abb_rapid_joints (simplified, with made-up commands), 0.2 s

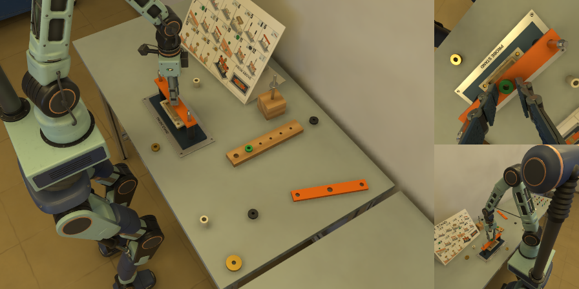R joints -13 16 -10 133 4 32 30, 366 17 126, -2 -1 -100, 50 86 -2, 33. Torso joints 377. Base. Camera 3 -873 1168, 29 51 -81, 86 -51 -1
MoveAbsJ [-13.0,16.3,-10.3,132.8,4.0,32.4,29.7], v10, fine, tool0;
g_MoveTo 33.0;
Set_torso [376.9];
Set_base [0.0,0.0,0.0];

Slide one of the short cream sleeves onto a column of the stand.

MoveAbsJ [-13.4,14.6,-10.6,132.2,3.4,34.7,30.5], v80, fine, tool0;
Set_base [0.2,-0.1,0.0];
